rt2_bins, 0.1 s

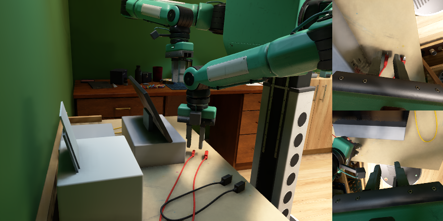R 428 -74 207, 9 14 -99, -7 -99 -15, 30. L 468 88 31, 0 1 -100, -68 73 0, 26. Camera 988 694 372, -53 -80 -28, -84 55 4

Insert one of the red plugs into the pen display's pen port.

0 128 128 128 128 128 128 186 128 128 125 128 128 128 195
